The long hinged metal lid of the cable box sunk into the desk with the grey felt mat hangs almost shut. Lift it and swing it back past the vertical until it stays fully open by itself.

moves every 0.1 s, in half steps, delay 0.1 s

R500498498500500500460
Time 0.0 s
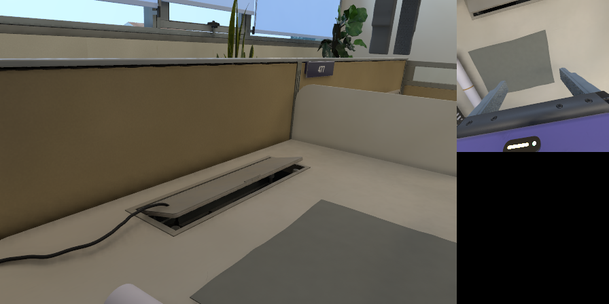C517 R563500393500600500564500577110e628443339

R494504501500504502460
R489514506499510506460
R480524514498518511460
R475534519499524515465
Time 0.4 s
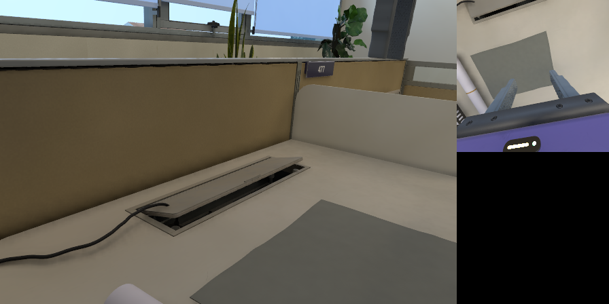C517 R561502394497600499568503573060e628445340

R470540523500528518500
R468542523500530518500
R466542525500530518500e506538507
R466544525500530520500e503540505
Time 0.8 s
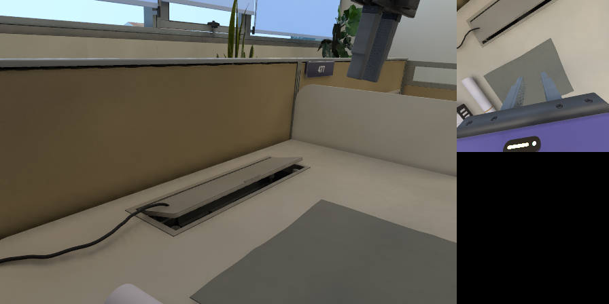C517 R555512399484599501581513557035e629453342

R466544525498530521500e503544505
R466542525498530519500
R467542527500530518500
R467542527500532520500
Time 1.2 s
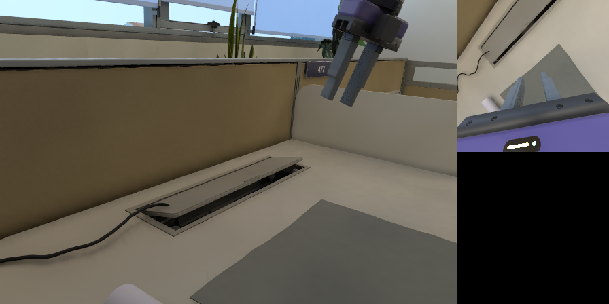C517 R547522405470595504589527537035e630462344

R467542527500532520500
R469542527500530518500
R469542527500530518500
R469542527500530518500e497552496
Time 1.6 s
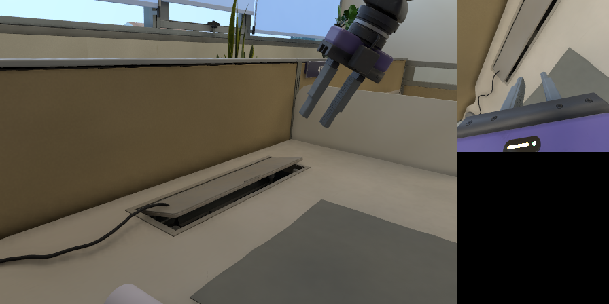C517 R540532412458590512590540515035e630474344

R469542527500530518500e495550497
R469542527500530520500e496550493
R471542526500532520500e492560491
R473540526500532518500e492562489
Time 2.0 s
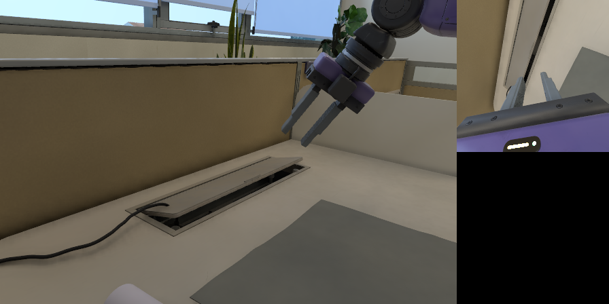C517 R533542418449583522584553494035e629486344

R473540526500530518500e488562490
R473542526500530518500e487564486
R474542524500532518500e484568483
R476542523498532519500
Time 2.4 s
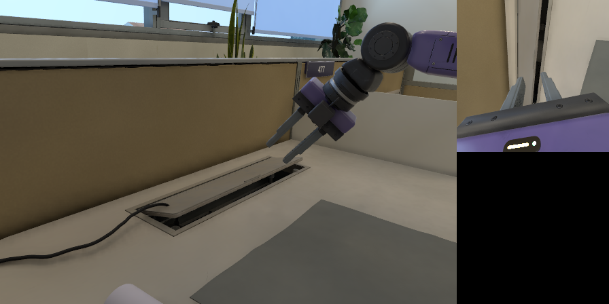C517 R527552424444576534572565474035e627500341

R478538523500528518500
R481532518499524516500
R486526513498520513500
R490518510500516508500
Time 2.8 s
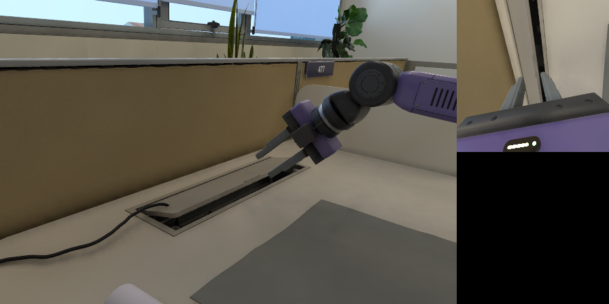C517 R523560428442569544556573460035e622515337

R495510505501510504500
R498502500
hold
hold
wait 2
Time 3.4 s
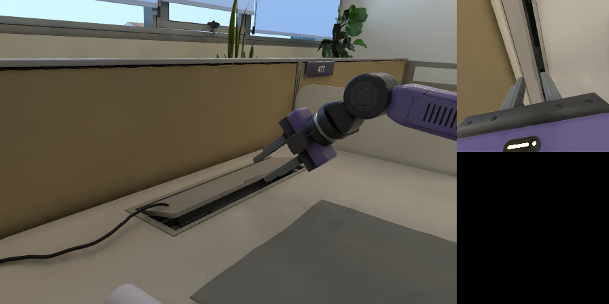C517 R522562430443567548552574457035e619521335

hold
R500496498
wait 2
R500500500
R491512506
R482524514
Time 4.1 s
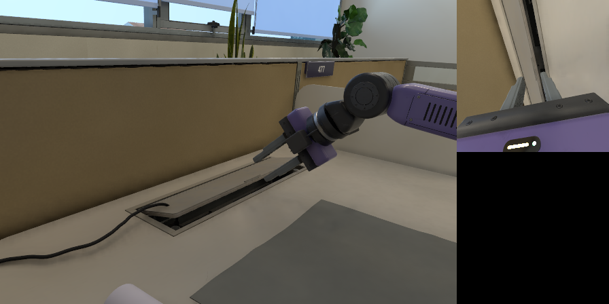C517 R522562430443567548552574457035e619521335

R481530516e483512518
R481528516
R479518519
R475506519
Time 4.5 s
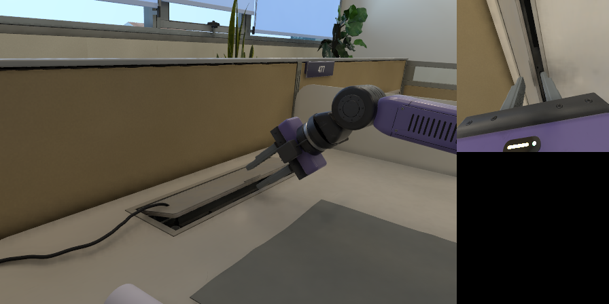C517 R518569433443567547552574457035e615524339

R477498519
R479490515
R477472517
R471452520
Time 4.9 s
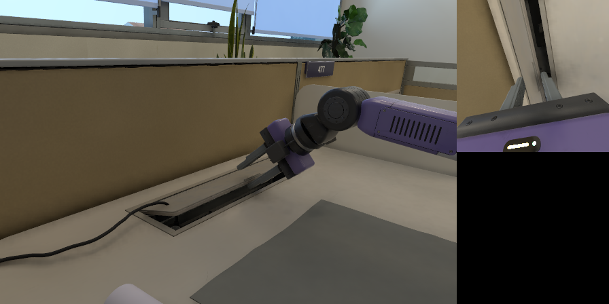C517 R514569437444568547552574457036e612525344

R458434533e483472557
R439422549e469464578
R423434561503500504507e452472583
R413454571e437484580
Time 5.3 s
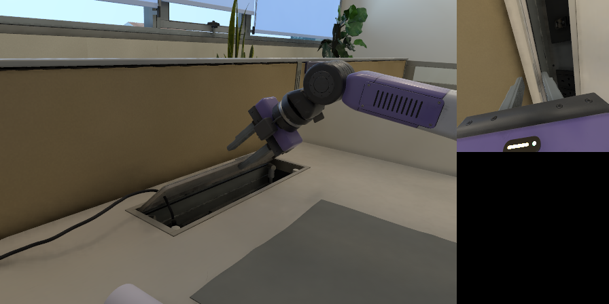C517 R507559443445570546554572455038e608519356

R409482572e429496570
R423506561e432502555
R452510534503500504500e459504529
R480502512
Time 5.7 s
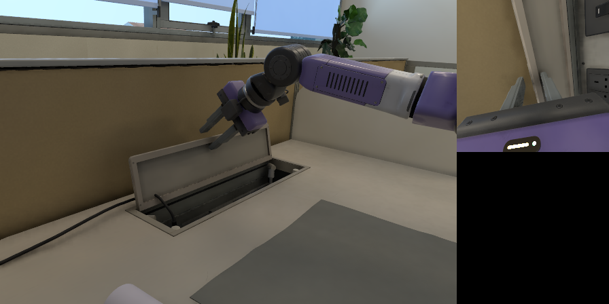C517 R490555457444568547552573456035e594516372

hold
hold
hold
hold
R508478490
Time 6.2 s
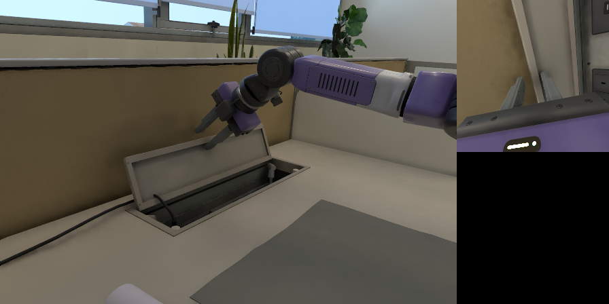C517 R488555458444568547552573456036e593515373

R527456474
R545444462e551484469
R545430462e553476471
R531458471
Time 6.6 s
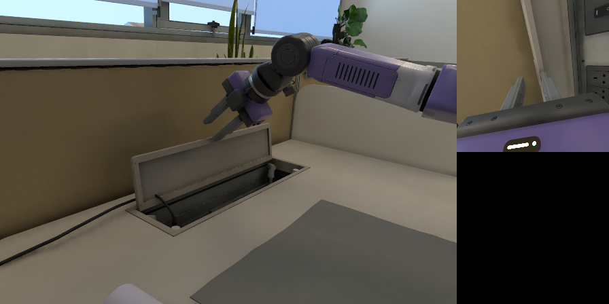C517 R495546452443567548552574457035e599514369

hold
hold
hold
R498516500
R495534503
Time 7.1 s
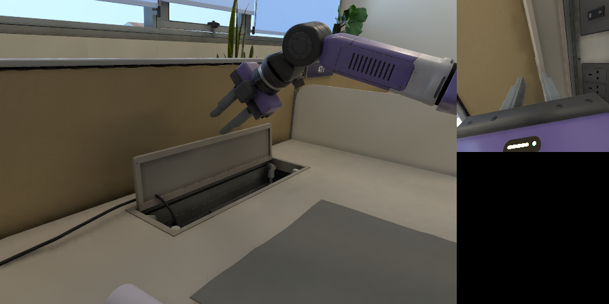C517 R497543450443567548551574457035e603512366

R486544511
R479546517e477518507
R477540517
R486526511
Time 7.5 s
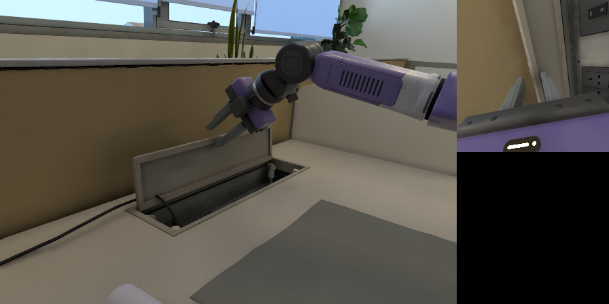C517 R495553453443567547551574457035e599517367

R521512481
R555504452e550512445
R570510441e559512429
R564522444e551514430
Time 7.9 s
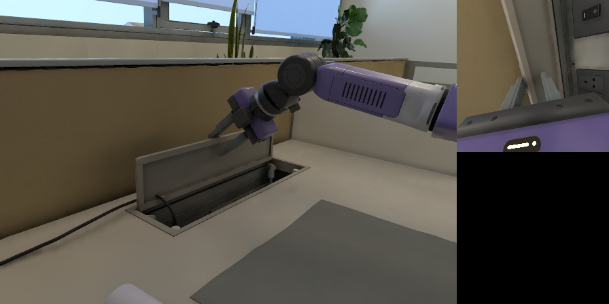C517 R499556449443567548551575457035e602519362

R535510470
R500488498
R475472519
R461472530
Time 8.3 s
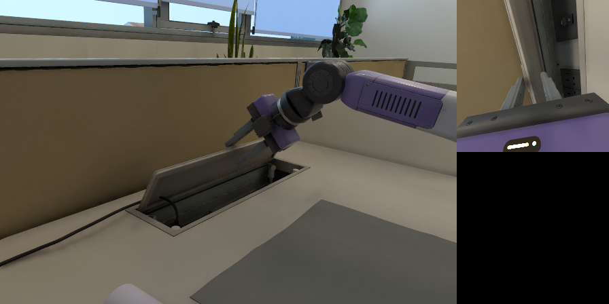C517 R506558443443567548551575457035e608521354

R447476541e459480559
R437482552e450480563
R435496552e444490556
R444510544e448500543
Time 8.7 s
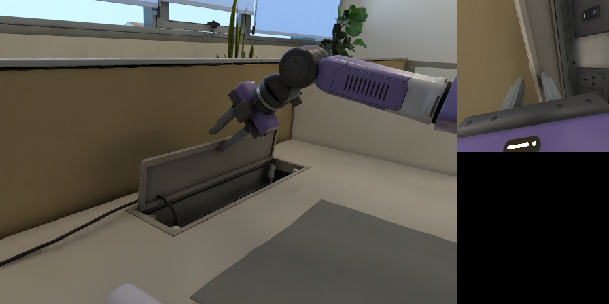C517 R495553452443567547552574457035e600516366

R466510525e468502523
R487502509
R496500503500500500500
hold
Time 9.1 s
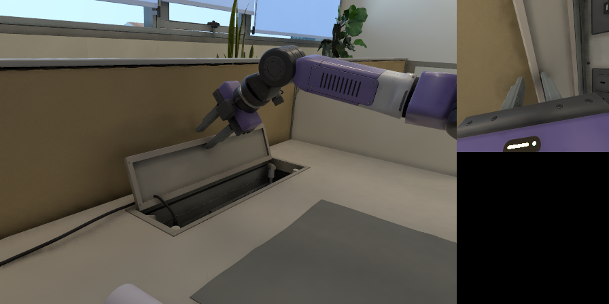C517 R489554457443568547552574457035e593516372

R500500498
hold
hold
R496502501502500502500
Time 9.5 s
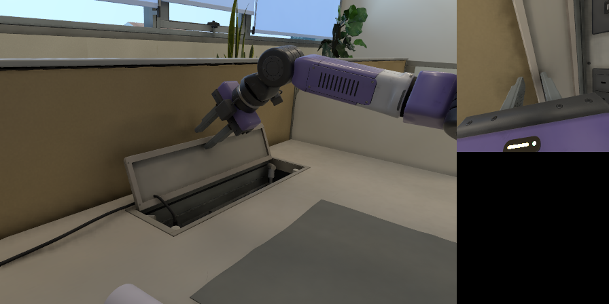C517 R488555458444568547552573456035e593516372

R493506504503500504500
hold
R493506504502500502500
hold
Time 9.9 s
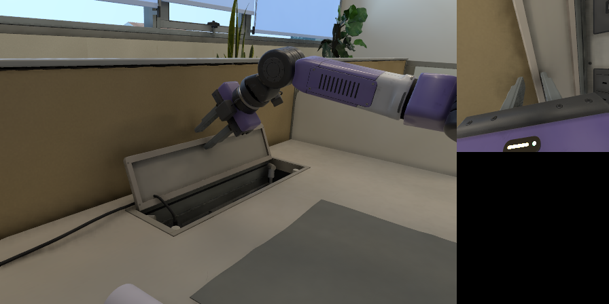C517 R488555458443567547551574457035e593516372

hold
R512486487502500502531
R529464474
R545446462e549482471
R550440457e555474470
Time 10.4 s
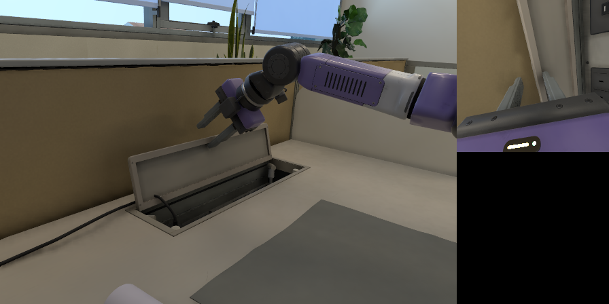C517 R491551455443567548551575457053e596516370

R547446460
R538454466
R530464476
R519476484
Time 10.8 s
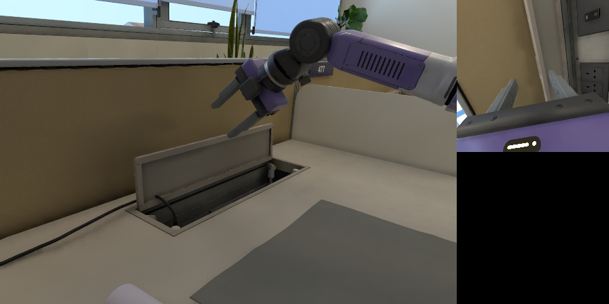C517 R501540447443566548551575458066e606512363

R508490490
R503496495
hold
hold
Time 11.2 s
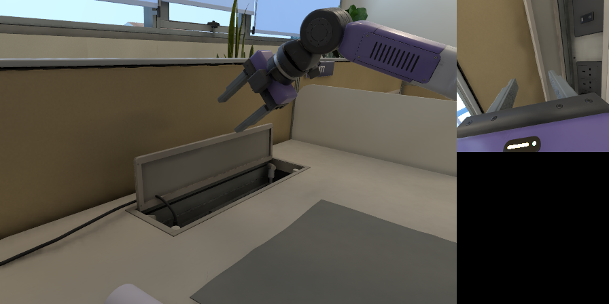C517 R504537445443566548551575458066e609511362

R493516504500498500469
R484534511e485512507
R479546517e479518508
R475550519e473524510
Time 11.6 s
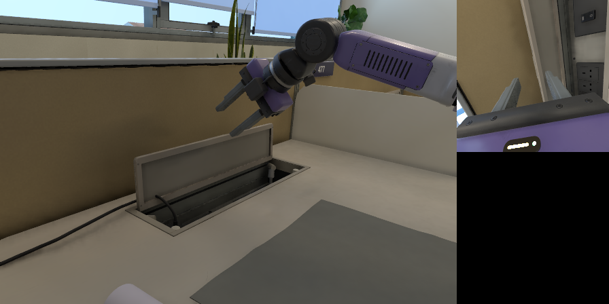C517 R501542447442566548551575458043e607512362

R472554522e468526513
R470550523e466524515
R474538522e470518514
R482528512e479514508
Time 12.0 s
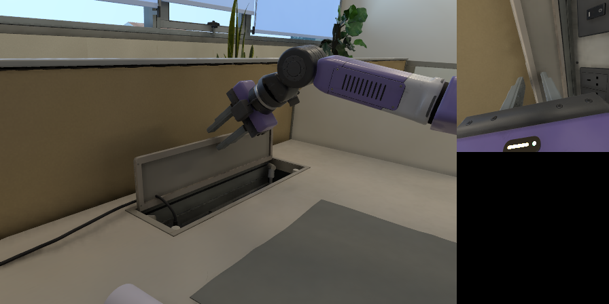C517 R495554452442566547551575458035e600517365

R517514484e512512479
R552508457e542512448
R566510446500502500500e553514432
R561520449
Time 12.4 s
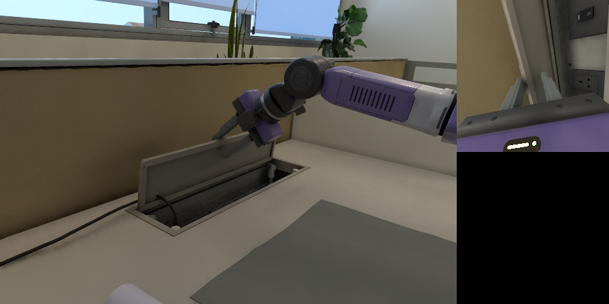C517 R501557447442566548551575458036e603520361

R531508471
R500486498
R475474519
R462472532
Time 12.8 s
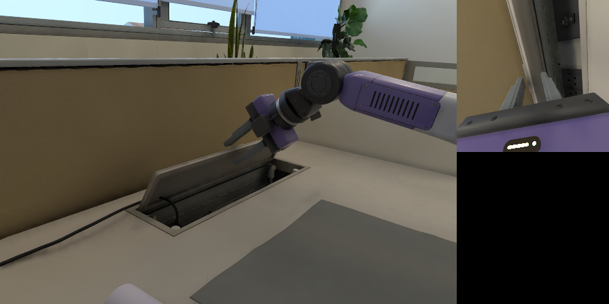C517 R505557443443566548551575458035e608522353

R447474541e461478561
R437480550e452478565
R437498550e445488558
R444510544
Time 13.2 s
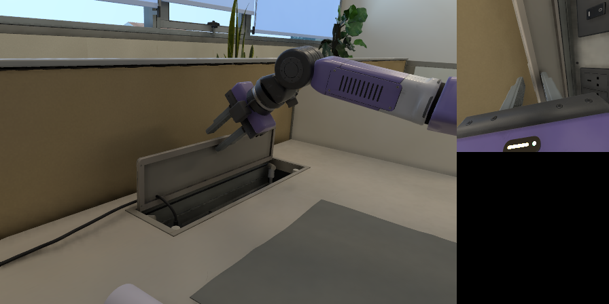C517 R494554453443567548551574457036e600517366

R467510527
R487502509
R496502503500500500500
R496502501500500500500
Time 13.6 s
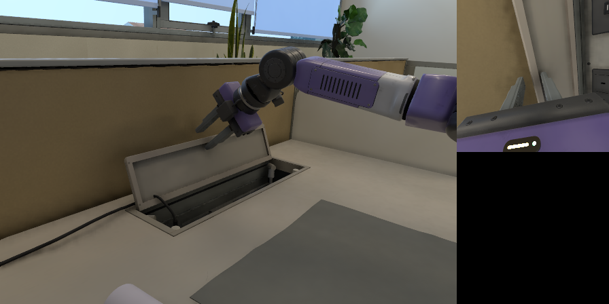C517 R489555457443567548552574457035e593517371

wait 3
R496504501500500502500
R493504504
R493504504
hold
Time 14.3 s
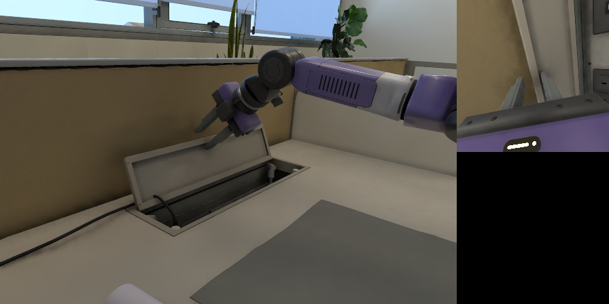C517 R488555458443567547552574457036e593517372

hold
R510484488
R529462474
R545446462e551484469
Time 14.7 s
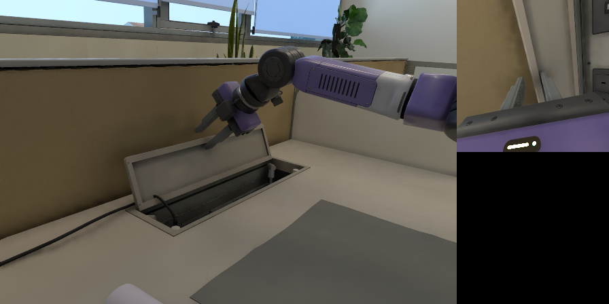C517 R489554457443568547552574457036e594516371

R547434462e553478469
R533454473e534484479
R510488488e513496491
hold
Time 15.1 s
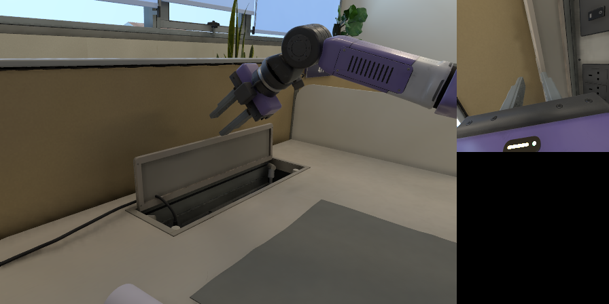C517 R497544450443567548551574457035e603513366

hold
hold
hold
R500516500
R498534500
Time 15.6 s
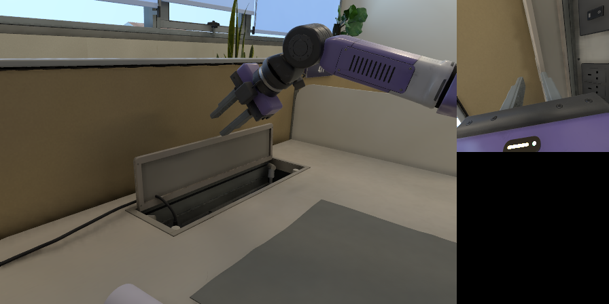C517 R498544450443567548551574457035e603513366

R489544506
R482546514
R479538517e479514508
R486526511e487508507
